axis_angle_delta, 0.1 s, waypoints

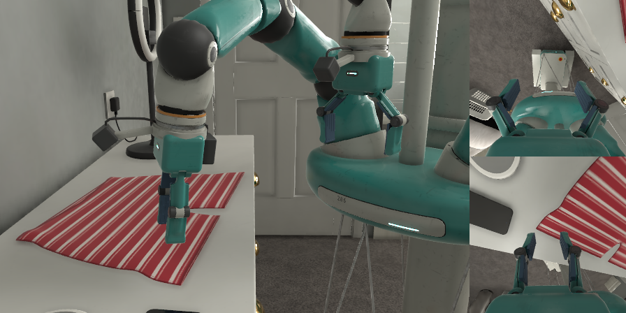R 642 -59 885, 7 -13 -99, -39 -92 9, 45. L 394 71 970, 0 0 -100, 0 -100 0, 96. Camera 951 409 1127, -65 -71 -26, -73 68 -1

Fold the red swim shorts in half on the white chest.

right position: 0.8 1.2 -1.4; rotation: 0.44 -0.85 0.28 0.4
left position: 0.0 0.0 0.0
